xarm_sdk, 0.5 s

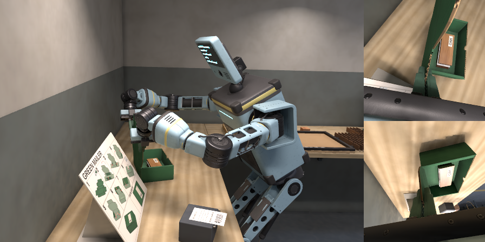R 612 -191 171, -3 56 -83, -100 -6 -1, 2. L 596 86 176, 4 -56 -83, -100 -6 -1, 2. Base. Camera 734 1325 631, -24 -94 -25, -97 24 3
right.set_servo_cartesian([611.6, -191.2, 171.4, -179.6, 33.8, -86.1])
right.set_gripper_position(17)
left.set_servo_cartesian([595.9, 85.9, 175.6, -179.5, -34.2, -86.9])
left.set_gripper_position(17)
base.move(0.0, 0.0, 0.0)

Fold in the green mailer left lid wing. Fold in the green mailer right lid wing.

right.set_servo_cartesian([601.2, -188.9, 171.4, -179.6, 33.8, -107.0])
right.set_gripper_position(0)
left.set_servo_cartesian([585.9, 83.1, 175.7, -179.6, -34.2, -66.1])
left.set_gripper_position(0)
base.move(0.1, 0.0, 0.0)
